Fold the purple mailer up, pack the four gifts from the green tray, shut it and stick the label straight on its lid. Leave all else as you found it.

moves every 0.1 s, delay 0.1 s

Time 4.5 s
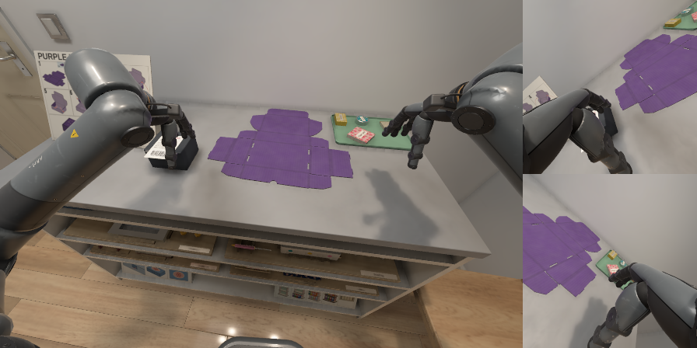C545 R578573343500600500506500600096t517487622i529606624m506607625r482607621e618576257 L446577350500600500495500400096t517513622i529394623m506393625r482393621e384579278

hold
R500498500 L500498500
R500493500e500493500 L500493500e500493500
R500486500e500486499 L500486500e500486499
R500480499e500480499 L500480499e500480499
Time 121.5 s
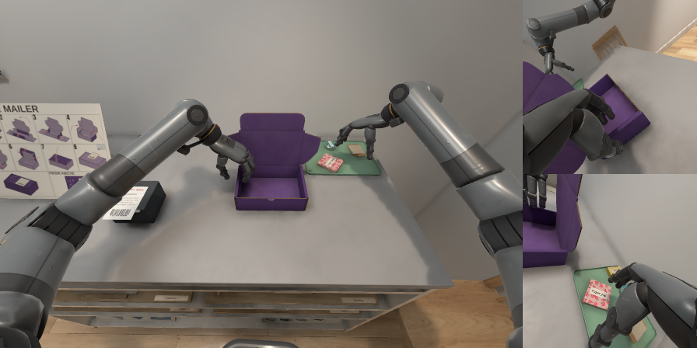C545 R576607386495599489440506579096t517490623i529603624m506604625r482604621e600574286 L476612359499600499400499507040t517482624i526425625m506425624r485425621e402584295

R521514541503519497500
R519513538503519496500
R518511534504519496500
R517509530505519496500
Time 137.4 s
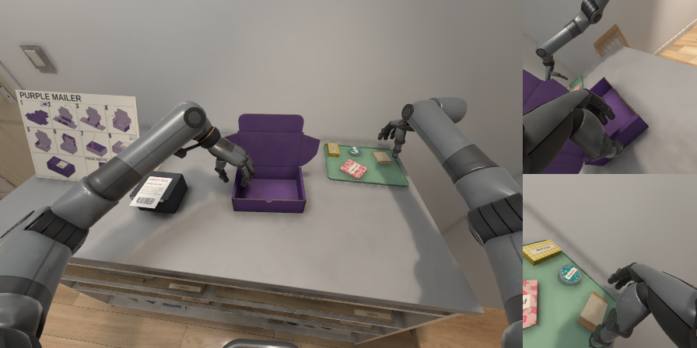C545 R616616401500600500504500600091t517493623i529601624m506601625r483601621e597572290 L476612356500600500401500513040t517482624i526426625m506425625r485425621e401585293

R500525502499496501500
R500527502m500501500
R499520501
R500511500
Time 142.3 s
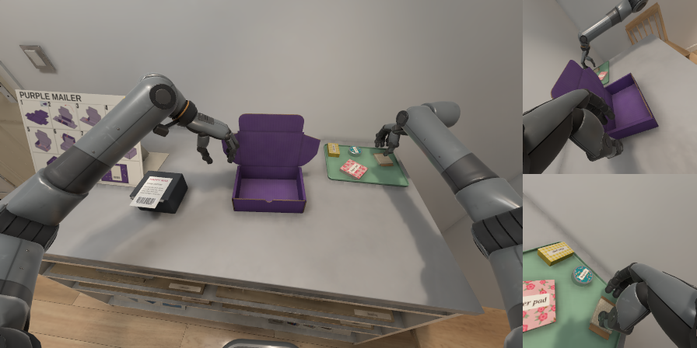C545 R609618397500600500500500600033t517525622i526574624m506576624r485575621e599576286 L465592360500600500403500474040t517482624i526426625m506425625r485425621e393578290

R490498492500500501500t500499501i500497501m500497501r500495500 L496493502
Ri500496500
R500502501t500503500i499494500m500495500r500495500
Rt500503500i499494500m500495500r500495500
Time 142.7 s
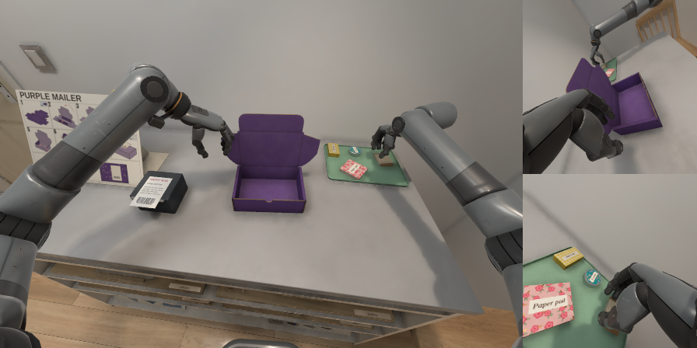C546 R604616393500600500501500600031t517523623i526571625m506572625r485570621e603579280 L463589361500600500405500468040t517482624i526426625m506425625r485425621e392576290

Rt500503500i499495500m500495500r500495500
Rt500503500i499494500m500495500r500495500
Rt500503500i499494500m500495500r500495500
Rt499503500i499494500m500495500r500495500
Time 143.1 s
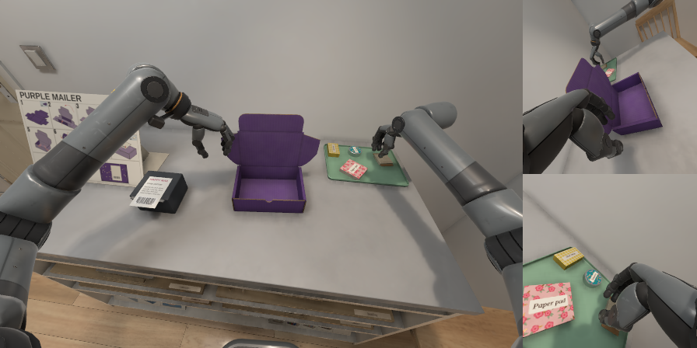C545 R604617393499600500501500600021t517527623i525563625m506566625r486564621e603579281 L464589361500600500405500468040t517482624i526426625m506425625r485425621e392576290

Rt499504500i499494500m500495500r500495500
Rt500504500i499494500m500495500r500495500
Rt500504500i499493499m500495500r500494500
Rt500504500m500495500r500494500
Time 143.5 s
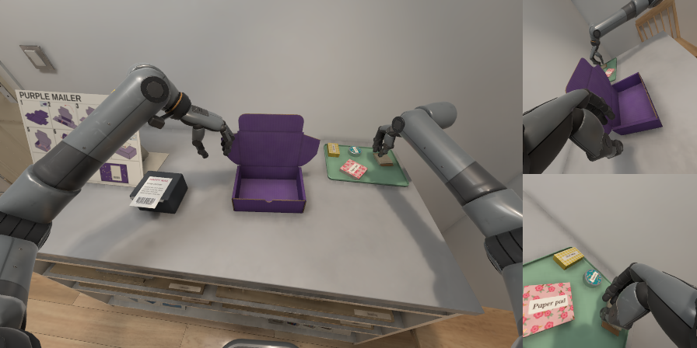C545 R604617393499600500501500600010t517531623i524556625m506560625r486558621e603579281 L464589361500600500405500468040t517482624i526426625m506425625r485425621e392576290

Rt500504500m500495500r500495500
Rt500505500m500495500
R503500501t500496500i501512501m500508500r499507499
R508501504501502500500t500489500i502517500m500514500r499514500
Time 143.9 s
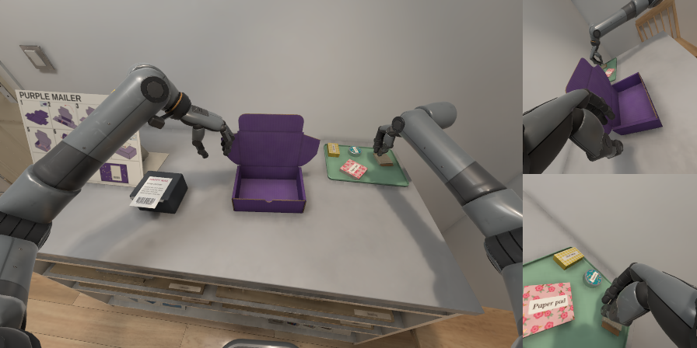C545 R604617393499600500501500600001t517536623i524552624m506554625r487552621e603579281 L464589361500600500405500468040t517482624i526426625m506425625r485425621e392576290

R512501506t500483500i502522501m500519500r498518500
R513501506501502500500t500482500i502517500m500518500r498518500
R513501506501503499500t500482500i502518500m500517500r498519500
R513502506501503499500t500482500i502517500m500518500r498521500
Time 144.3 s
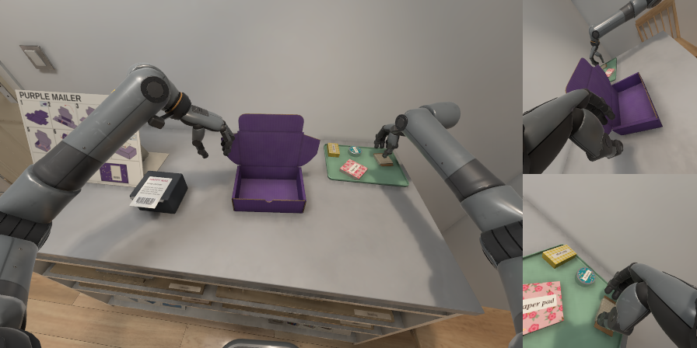C545 R609617396499600501504499600042t517518624i526576625m506576625r485574621e602578282 L464589361500600500405500468040t517482624i526426625m506425625r485425621e392576290

R513501506501503500500t500483500i502518500m500518500r498520500
R513501506501502500500t500482500i502517500m500518500r499516500
R513502506501502499500t500486499m500515500r499513500
R513501507501503499500t500491498i501506499r499509500
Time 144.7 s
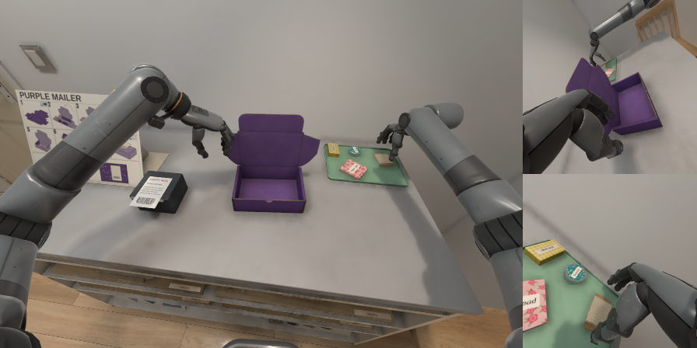C545 R615618399500600502507498600089t516494624i528600625m506599625r483598621e599576285 L464589361500600500405500468040t517482624i526426625m506425625r485425621e392576290

R511501505i500503499m500504499
R505500502501501500500
hold
hold
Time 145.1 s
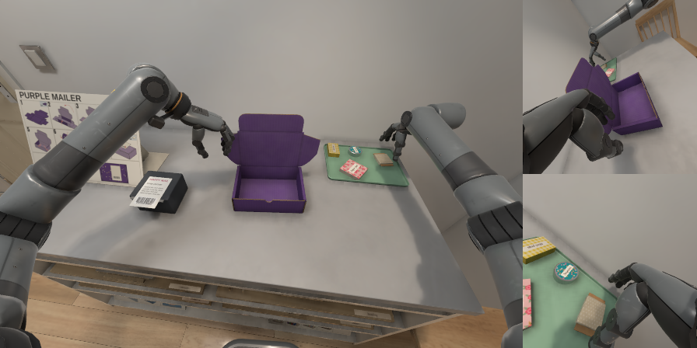C546 R618618400500600503510497599096t516489622i529604624m506605624r482605621e597575288 L464589361500600500405500468040t517482624i526426625m506425625r485425621e392576290

hold
hold
R501511499500494500500t500502501i500498501m500498501r500498500
R502521498500488500500
R502525498500490500500m500498500
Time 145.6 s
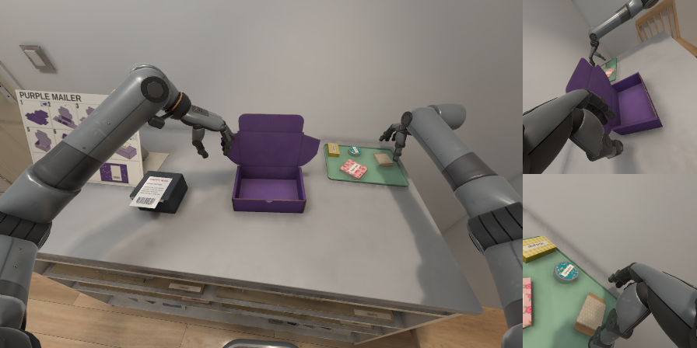C545 R618620400500600503507497600096t516489622i529604624m506605624r482604621e597575288 L464589361500600500405500468040t517482624i526426625m506425625r485425621e392576290

R501521499
R499514499500499500500
hold
hold
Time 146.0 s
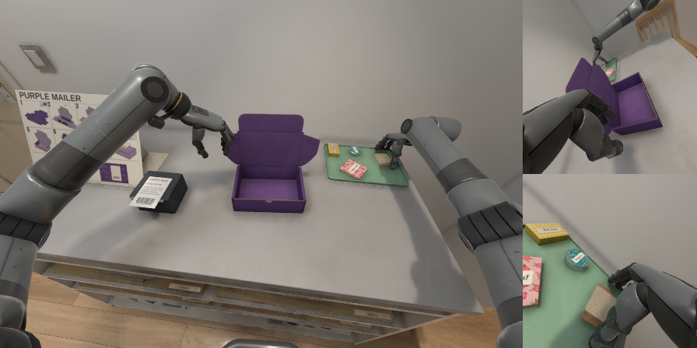C546 R619629400500600503497497600095t517491623i529603625m506603625r482603621e595577289 L463589361500600500405500468040t517482624i526426625m506425625r485425621e392576290

hold
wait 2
R501500500
hold
hold
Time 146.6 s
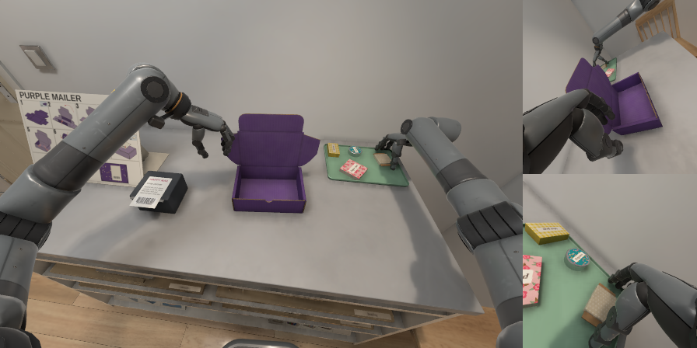C545 R619629400500600503497497600095t517491623i529603625m506603625r482603621e595577289 L464589361500600500405500468040t517482624i526426625m506425625r485425621e392576290

hold
R500501500
R500503500
R500504500
R499504500
R499504500
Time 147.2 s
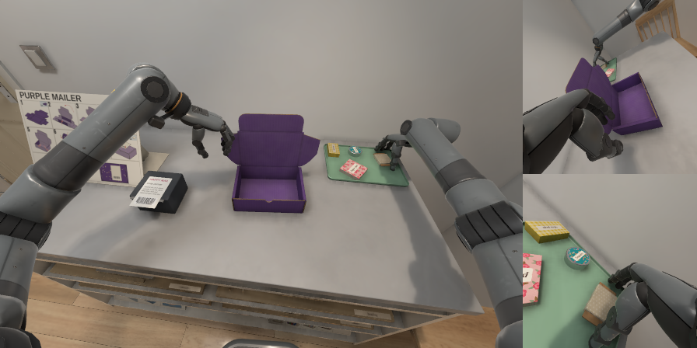C545 R619630400500600503497497600095t517491623i529603625m506603625r482603621e594577290 L464589361500600500405500468040t517482624i526426625m506425625r485425621e392576290

R500505500
R500499500
Rt501500500
hold
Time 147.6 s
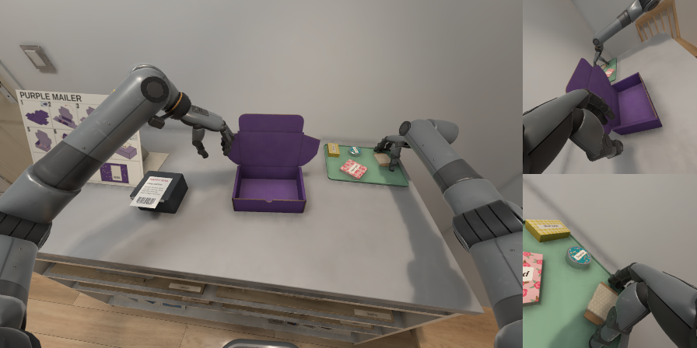C545 R619631400500600503497497600095t516490623i529603625m506603625r482603621e594577290 L464589361500600500405500468040t517482624i526426625m506425625r485425621e392576290

hold
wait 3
R500501500t500501500
Rt500506501i500497500m500497500r500498500
Rt500508501i500495500m500495500r500496500
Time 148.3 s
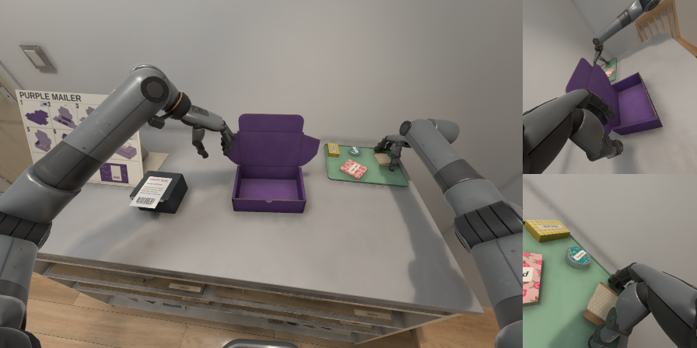C545 R619631400500600503497497600096t517490623i529603625m506603625r482603621e594577290 L464589361500600500405500468040t517482624i526426625m506425625r485425621e392576290

Rt500508501i500495500m500495500
Rt500506500i500496500m500495500r500496500
Rt500505500i500495500m500495500r500496500
Rt500506500m500495500r500496500
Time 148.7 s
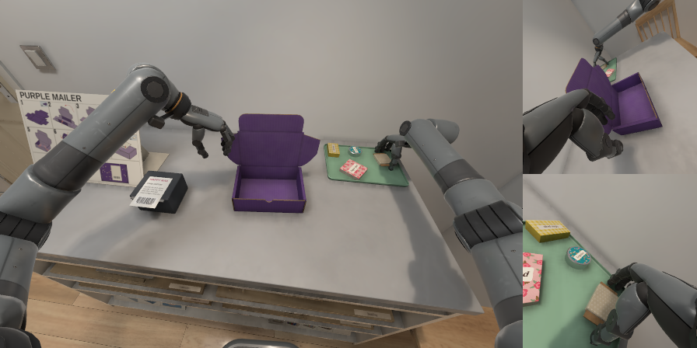C545 R619631400500600503497497600084t517496623i528597625m506598624r483599621e594577290 L464589361500600500405500468040t517482624i526426625m506425625r485425621e392576290

Rt500507500i500496500m500495500r500496500
Rt500507500i500496500m500495500r500496500
Rt500507500i500495500m500495500r500496500
Rt500503501i500501500m500499500r500495500
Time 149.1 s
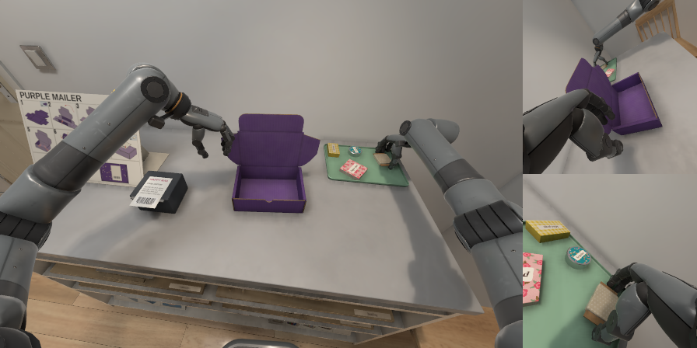C545 R619630400500600503497497600074t517501623i528591625m506591624r483593621e594577290 L464589361500600500405500468040t517482624i526426625m506425625r485425621e392576290

Rt500508501i500499500r501494500
Rt501513501i500496500m500498500
Rt501516500i500493500m500496500
Rt501514500
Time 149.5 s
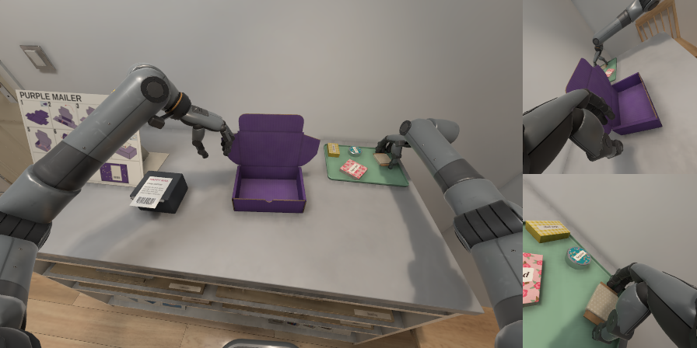C545 R619630400500600503497497600072t516502623i528591625m506591624r484587621e594577290 L464589361500600500405500468040t517482624i526426625m506425625r485425621e392576290

Ri500493501m500495500r500499500
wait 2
R500499500
R501497500
R501495500
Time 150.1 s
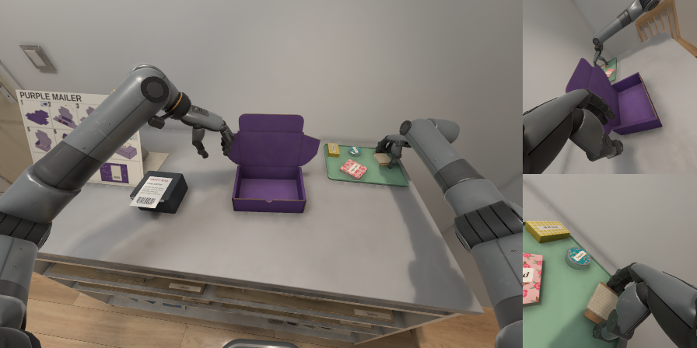C545 R619630400500600503497497600070t516504623i528591625m506591625r484586621e594577290 L464589361500600500405500468040t517482624i526426625m506425625r485425621e392576290

R500495500t500512500i500495500m500494500r500498500
R500495500
Rm500493499r500498500
Rt501510500
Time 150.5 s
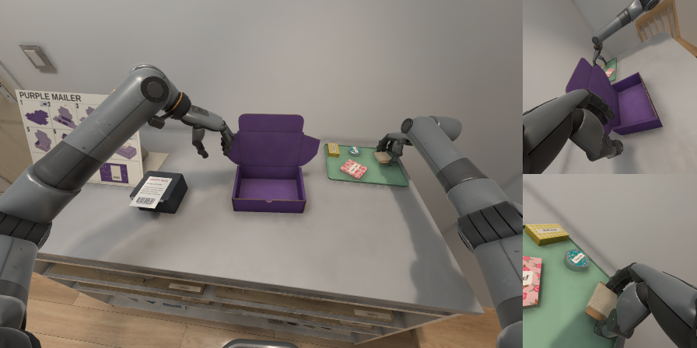C546 R619628400500600503497497600063t516509624i527587625m506590625r484584621e595577289 L463589361500600500405500468040t517482624i526426625m506425625r485425621e392576290

hold
R500500499500501500500
R498501494501507500500
R495503487502514500500
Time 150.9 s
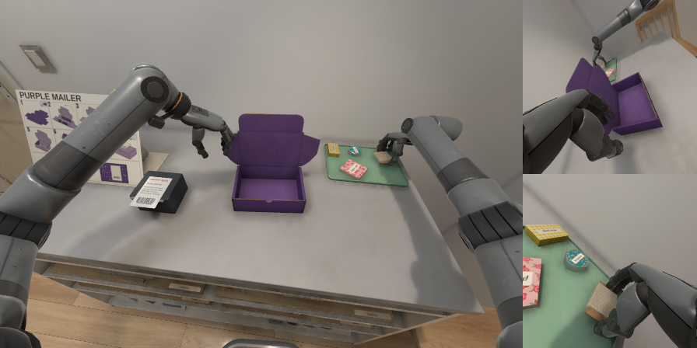C545 R619628400500600503498497600064t517508624i527587625m506590625r484583621e595577289 L464589361500600500405500468040t517482624i526426625m506425625r485425621e392576290

R493503485502518500500
R493502487502518500500
R493502489502518500500
R494502490501518500500
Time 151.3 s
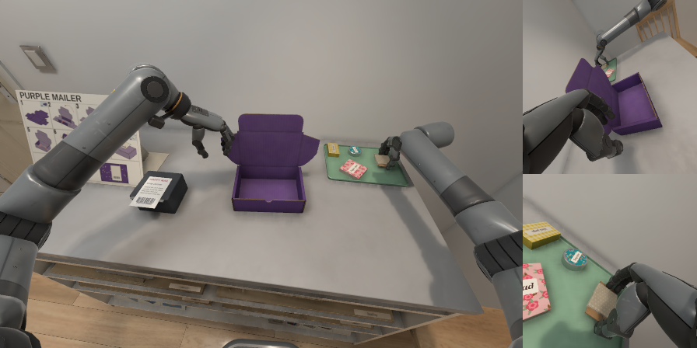C545 R616629395501600506521494598064t517508624i527587625m506590625r484583621e601584279 L463589361500600500405500468040t517482624i526426625m506425625r485425621e392576290

R494501490501518500500
R495501490500518500500
R495501491500519500500
R495500492500519500500
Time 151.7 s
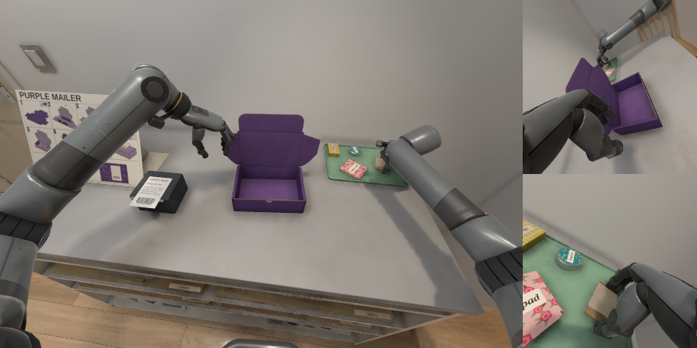C545 R614629390503600507547492588064t517508624i527587625m506590625r484583621e602589275 L464589361500600500405500468040t517482624i526426625m506425625r485425621e392576290

R495500492500518500500
R495500492500518500500
R495501492500518500500
R495501493499517500500t500508500i500496500m500495500e493501506
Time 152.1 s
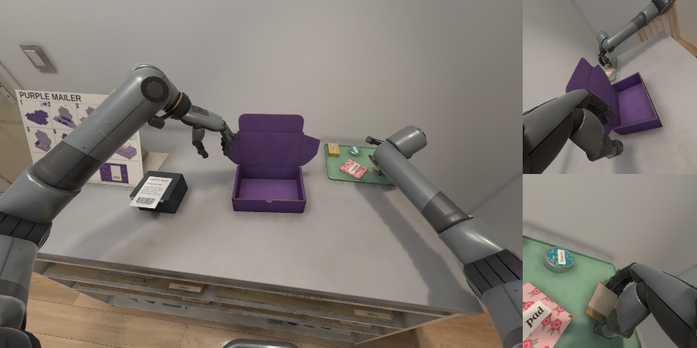C545 R612629386505600506569492572064t517508624i527587625m506590625r484583621e599592275 L464589361500600500405500468040t517482624i526426625m506425625r485425621e392576290

R497501495499510500500t500503500i500499500m500498500
Rt500499500i500501500m500501500r500501500
Rt500499500i500501500m500501500r500502500
R500500500500500500500t500498500i500502500m500502500r500503500
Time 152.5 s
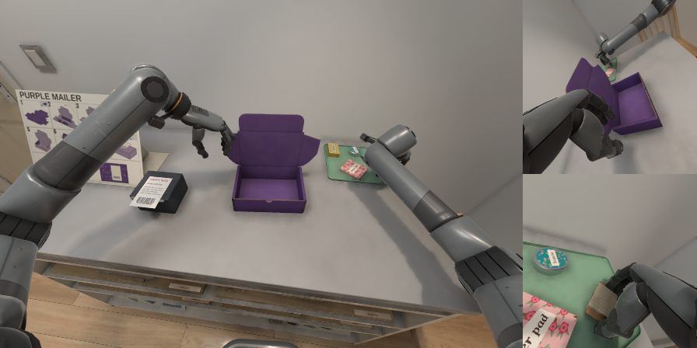C545 R611629384506600505580492560065t516507624i527588625m506591625r484584621e597592277 L464589361500600500405500468040t517482624i526426625m506425625r485425621e392576290

Rt500497500i500503500m500503500r500503500
Rt500492500i501507500m500506500r499507500
Rt500487500i501513500m500511500r499515500
Rm500507500
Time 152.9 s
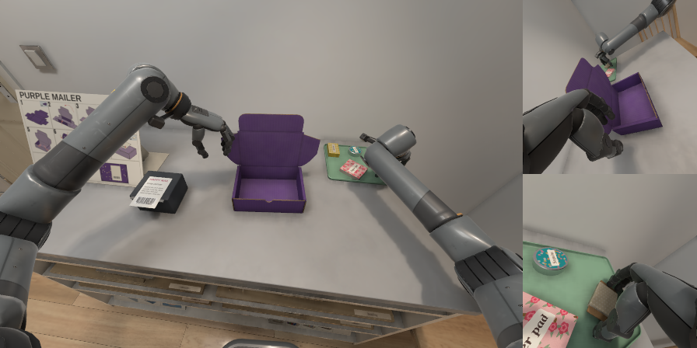C545 R611629384506600505580492560076t516501624i528594625m506596625r484590621e597592277 L464589361500600500405500468040t517482624i526426625m506425625r485425621e392576290

Ri501507499
R500499500i500501500
R500491500i500498500
R500482500t501502500i500496500m500498500r500498500
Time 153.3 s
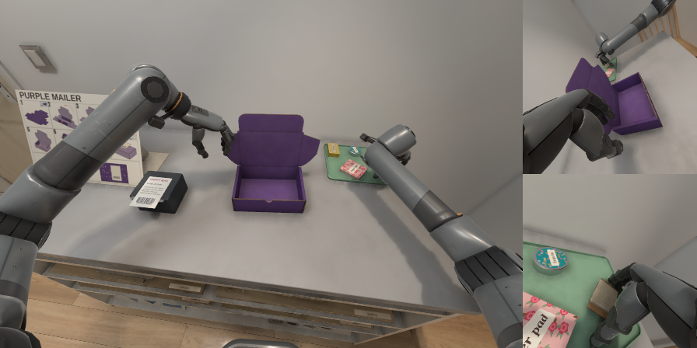C545 R611629384506600505580492560092t516493624i529603625m506601625r483601621e597592277 L463589361500600500405500468040t517482624i526426625m506425625r485425621e392576290

R500481500500497500500t501505500i500495500m500496500r500496500
R500484500499493500500i500495500m500496500
R501491499499488500500t500503500m500496500r500496500
R500495500499484500500t500503501m500499500
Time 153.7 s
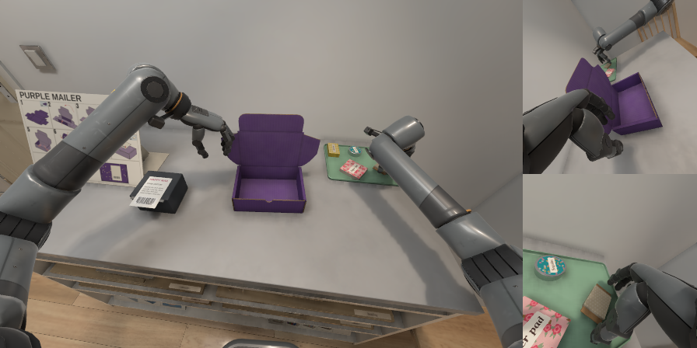C545 R611622384506600505575493565082t517498624i528596625m506597625r483597621e599590277 L464589361500600500405500468040t517482624i526426625m506425625r485425621e392576290

R500498500499482500500t500501500m500499500r500499500
R500498500499481500500t500503500i500499500
R501498500499481501500t500506501i500496501m500498500
R500498500499482501500t500511501i500493501m500497500
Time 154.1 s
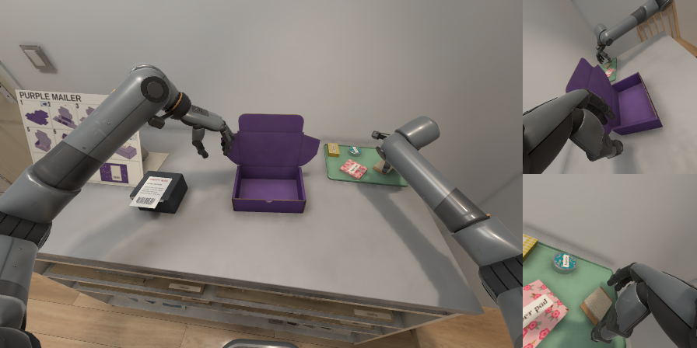C545 R611621384505600504555494583078t517501624i528594625m506596625r483595621e603589273 L464589361500600500405500468040t517482624i526426625m506425625r485425621e392576290

R500498500499482500500t499497500i500501500m500499500
R500497500499482500500t500494499
R500497500499482501500
R500498500499482501500
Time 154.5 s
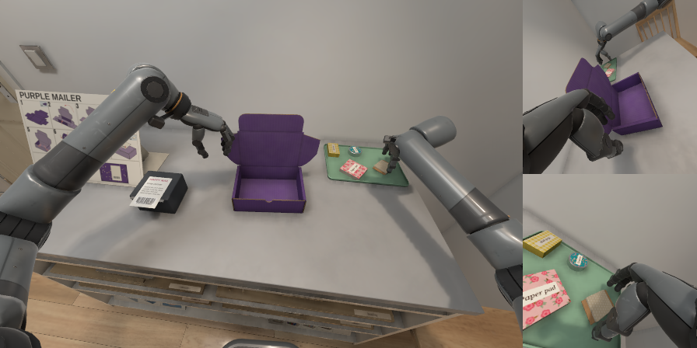C545 R611620384503600504531496595077t517501624i528594625m506594625r483595621e606587271 L464589361500600500405500468040t517482624i526426625m506425625r485425621e392576290

R501497500500482500500e507490497
R500497500500482500500
R500497500499482500500
R500498500499482501500
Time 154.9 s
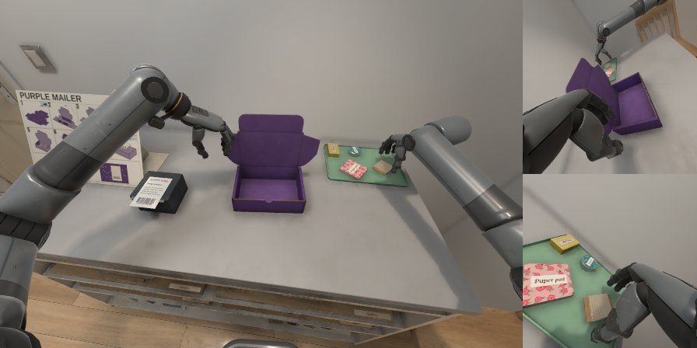C545 R611619384502600503504496600079t517499624i528595625m506594625r483595621e608583270 L463589361500600500405500468040t517482624i526426625m506425625r485425621e392576290

R501498500499482501500
R500497500499482500500
R500497499498482500500
R500498500498482500500
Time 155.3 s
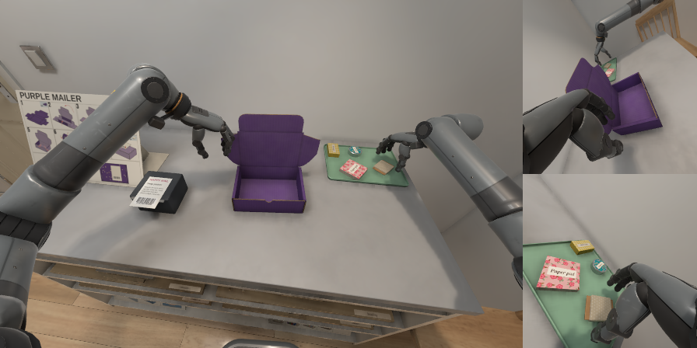C545 R611619384501600502477498597079t517499624i528595625m506594625r483595621e608580272 L463589361500600500405500468040t517482624i526426625m506425625r485425621e392576290

R500498500499482500500
R500498500499482500500
R499498500499481500500
R499498500499483500500
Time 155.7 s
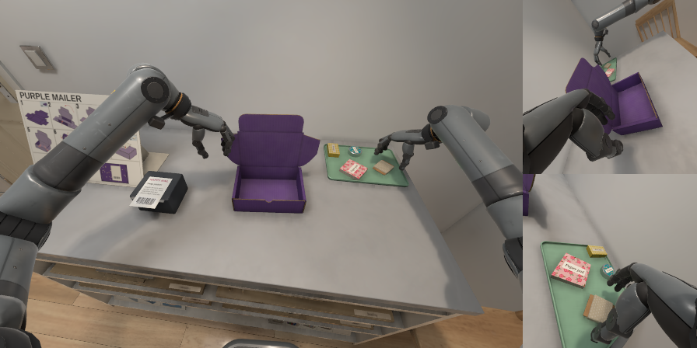C545 R611618384500600501451500587079t517499624i528595625m506594625r483595621e606577277 L464589361500600500405500468040t517482624i526426625m506425625r485425621e392576290

R499498500500489500500
hold
hold
hold
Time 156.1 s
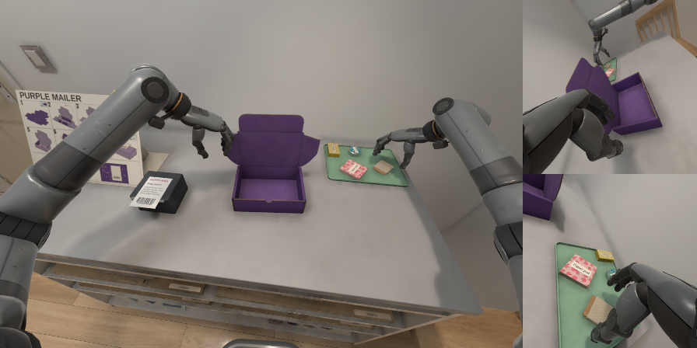C546 R610617384500600500440500580079t517499624i528595625m506594625r483595621e604575282 L464589361500600500405500468040t517482624i526426625m506425625r485425621e392576290

R503512508500499500500
R505525515499497500500
R503529511499497500500
R500523505
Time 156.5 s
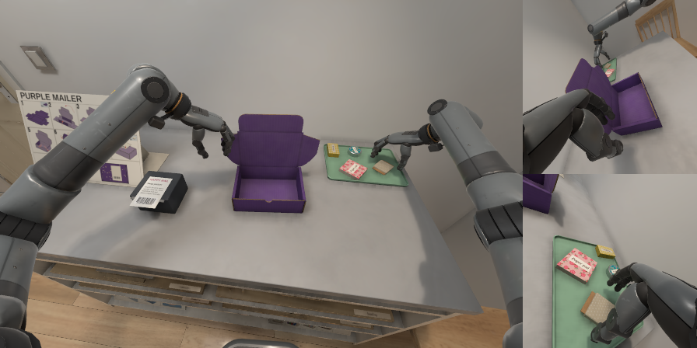C545 R612624388499600500438500578079t517499624i528595625m506594625r483595621e598573288 L463589361500600500405500468040t517482624i526426625m506425625r485425621e392576290

R501513500
hold
R501500499
hold
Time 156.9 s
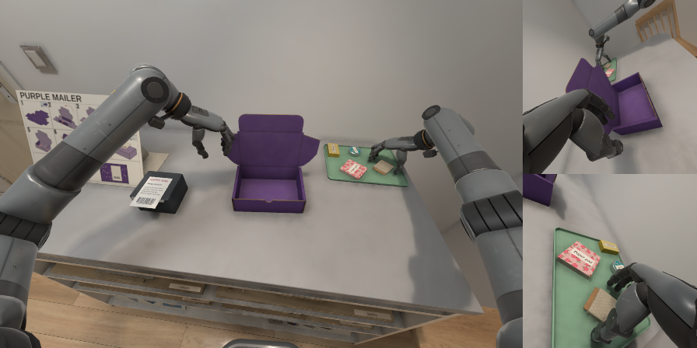C545 R612629389500600500437500578079t517499624i528595625m506594625r483595621e594572292 L463589361500600500405500468040t517482624i526426625m506425625r485425621e392576290

hold
R500502500
R500505499
R500506500
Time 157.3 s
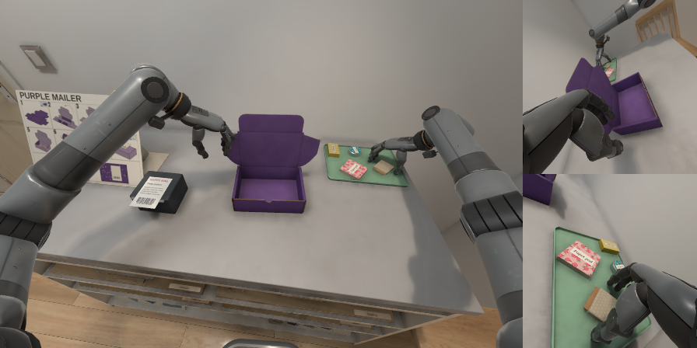C545 R612629388500600500437500578079t517499624i528595625m506595625r483595621e594572291 L464589361500600500405500468040t517482624i526426625m506425625r485425621e392576290

R500506500
R499505500
R500500500m500501500
hold
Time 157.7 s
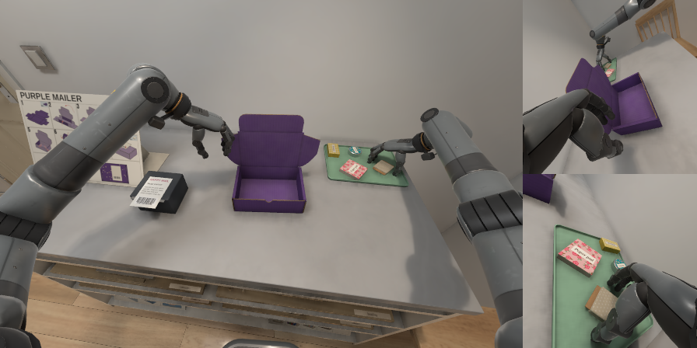C545 R612631389500600501438499578078t517499624i528595625m506594624r483595621e594572292 L464589361500600500405500468040t517482624i526426625m506425625r485425621e392576290

R500500500m500501500
hold
hold
hold
R500499500
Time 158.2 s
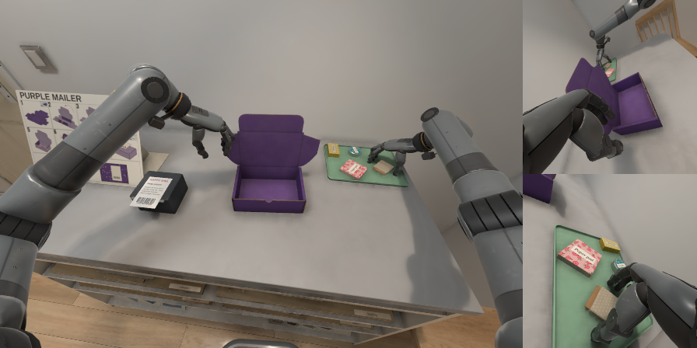C545 R612631389500600500437500578079t517499624i528595625m506595625r483595621e594572292 L464589361500600500405500468040t517482624i526426625m506425625r485425621e392576290

Rt500501500i500499500m500497500r500498500
R500498500t500503500i500497500m500495500r500496500
Ri500497500m500495500
Rt499503500i500497500m500495500r500496500
Rt499503500i500497500m500495500r500496500
Ri500497500m500495500r500496500
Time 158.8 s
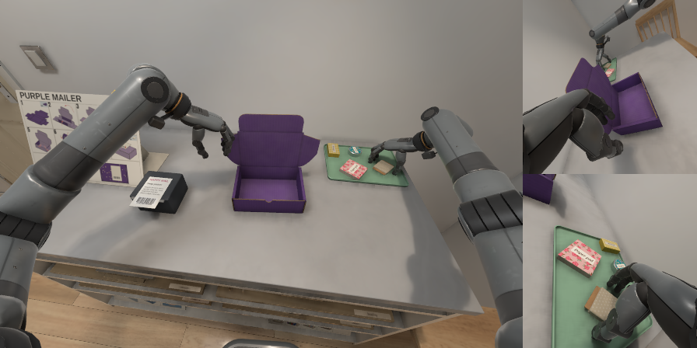C545 R612630389500600500437500578072t517502624i528591625m506590625r483591621e594572292 L464589361500600500405500468040t517482624i526426625m506425625r485425621e392576290

Rt500503500i500497500m500495500r500496500
Ri500497500m500495500r500496500
Rt500503500i500496500m500495500r500495500
Rt500503500m500495500r500495500
